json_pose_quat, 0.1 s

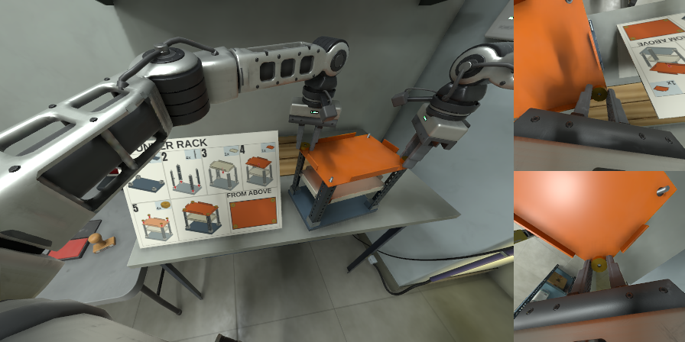R 535 -277 228, 0 0 -100, 99 -17 0, 26. L 538 -21 228, 0 0 -100, -1 100 0, 26. Base. Camera 120 19 508, 70 17 -69, 23 -97 0
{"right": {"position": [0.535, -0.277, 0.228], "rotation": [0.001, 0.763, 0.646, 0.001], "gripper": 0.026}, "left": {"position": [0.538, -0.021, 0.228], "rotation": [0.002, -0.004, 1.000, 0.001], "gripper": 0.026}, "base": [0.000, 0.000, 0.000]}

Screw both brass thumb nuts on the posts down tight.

{"right": {"rotation": [0.001, 0.766, 0.643, 0.001], "gripper": 0.021}, "left": {"rotation": [0.002, 0.009, 1.000, 0.001], "gripper": 0.016}}
